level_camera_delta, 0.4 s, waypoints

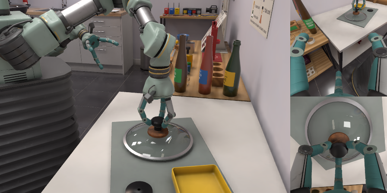R 39 394 695, 0 100 0, -63 0 77, 39, tips 0 -27 146, 24 14 146, -24 14 146. L -205 314 1208, 64 40 -66, -51 -42 -75, 142, tips 0 82 147, 71 -41 147, -71 -41 147. Camera 476, 0 41 91, 100 1 0

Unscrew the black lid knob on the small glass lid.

R499500501499382500485t500511496i486491494m515492493 L499500501500500500500
